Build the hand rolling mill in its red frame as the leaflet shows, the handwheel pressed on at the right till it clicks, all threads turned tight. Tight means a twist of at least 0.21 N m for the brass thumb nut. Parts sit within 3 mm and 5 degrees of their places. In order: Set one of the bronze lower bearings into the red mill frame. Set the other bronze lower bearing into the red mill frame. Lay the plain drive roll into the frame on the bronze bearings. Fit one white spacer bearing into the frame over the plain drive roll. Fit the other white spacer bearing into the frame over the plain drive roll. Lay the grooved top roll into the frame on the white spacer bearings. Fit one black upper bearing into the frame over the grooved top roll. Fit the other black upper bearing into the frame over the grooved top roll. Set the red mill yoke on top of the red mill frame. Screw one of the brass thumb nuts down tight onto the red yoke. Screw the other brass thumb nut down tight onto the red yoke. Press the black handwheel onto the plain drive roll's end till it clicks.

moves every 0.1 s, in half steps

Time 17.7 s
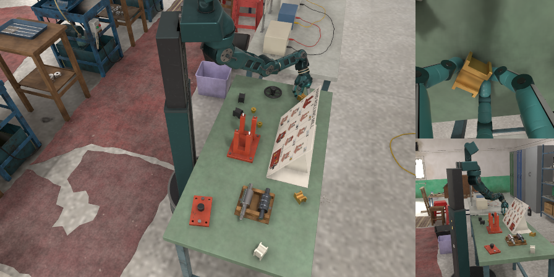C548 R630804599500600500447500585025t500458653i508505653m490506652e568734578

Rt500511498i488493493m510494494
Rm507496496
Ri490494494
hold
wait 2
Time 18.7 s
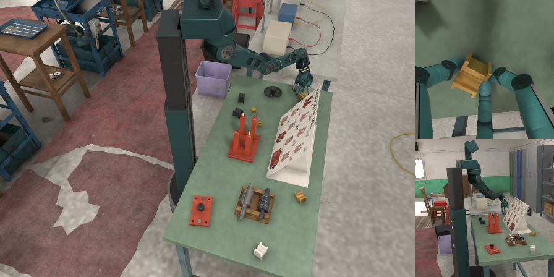C548 R631800599500600500447500585021t500459653i507504652m493504650e568730578

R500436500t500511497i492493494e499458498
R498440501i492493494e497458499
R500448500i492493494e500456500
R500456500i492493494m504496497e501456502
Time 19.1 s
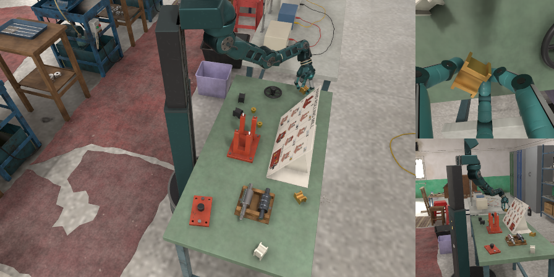C548 R631790599500600500447500585021t500459653i506504652m493504650e567720577

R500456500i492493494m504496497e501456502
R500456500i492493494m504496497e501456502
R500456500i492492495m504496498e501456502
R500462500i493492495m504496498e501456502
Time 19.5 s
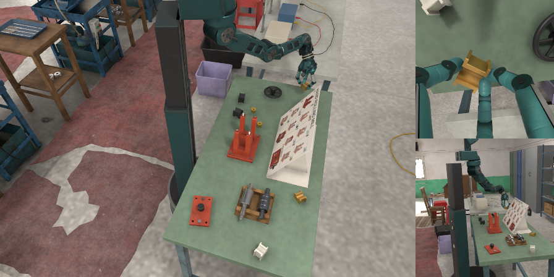C548 R631780599500600500447500585021t500459652i506503651m493504650e568711577

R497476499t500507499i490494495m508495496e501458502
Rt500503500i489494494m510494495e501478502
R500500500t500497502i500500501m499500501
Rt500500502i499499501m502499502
